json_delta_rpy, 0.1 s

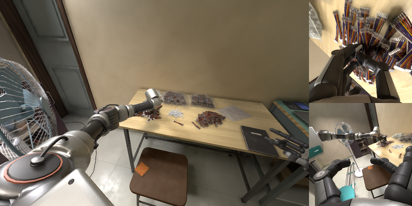R 633 -154 992, -23 97 7, 93 24 -26, 45, tips 0 -32 129, 23 102 129, 0 30 131, -23 102 130. L 754 578 783, 33 41 -85, -63 -57 -52, 0, tips 0 1 140, 23 -6 147, 0 -14 149, -23 1 144. Base. Camera 122 53 1383, 67 49 -55, 59 -81 0

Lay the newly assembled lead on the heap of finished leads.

{"right": {"grip": 0.36}, "left": {"thumb": {"thumb_x": 0.0, "thumb_y": 2.1, "thumb_z": 0.0}, "index": {"index_x": 0.0, "index_y": -2.0, "index_z": -0.5}, "middle": {"middle_x": 0.0, "middle_y": -2.1, "middle_z": -0.7}, "ring": {"ring_x": 0.0, "ring_y": -2.2, "ring_z": 0.1}}}
